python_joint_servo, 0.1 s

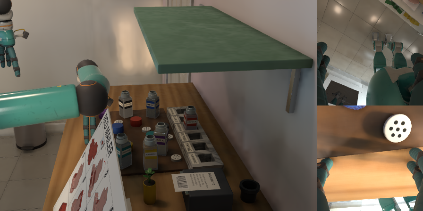R joints 104 53 -75 101 -87 87 13, 488 -99 19, -1 -1 -100, -53 -85 1, 120, tips 0 -69 146, 12 68 147, -12 68 147. L joints 132 85 -72 130 -53 97 -13, 321 196 219, 0 0 -100, 0 -100 0, 126, tips 0 75 145, 12 -74 147, -12 -74 147. Torso joints 424. Base. Camera -7 -1159 617, 55 73 -40, 80 -60 0
right.servo_j([1.820, 0.917, -1.311, 1.757, -1.514, 1.527, 0.227])
right.gripper.move(0.120)
right.move_thumb(0.000, -0.069, 0.146)
right.move_index(0.012, 0.068, 0.147)
right.move_middle(-0.012, 0.068, 0.147)
left.servo_j([2.312, 1.484, -1.252, 2.260, -0.919, 1.698, -0.224])
left.gripper.move(0.126)
left.move_thumb(0.000, 0.075, 0.145)
left.move_index(0.012, -0.074, 0.147)
left.move_middle(-0.012, -0.074, 0.147)
torso.move(0.424)
base.move(0.000, 0.000, 0.000)

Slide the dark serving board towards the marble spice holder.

right.servo_j([1.830, 0.918, -1.306, 1.768, -1.506, 1.535, 0.239])
right.gripper.move(0.099)
right.move_thumb(0.000, -0.058, 0.146)
right.move_index(0.012, 0.056, 0.147)
right.move_middle(-0.012, 0.056, 0.147)
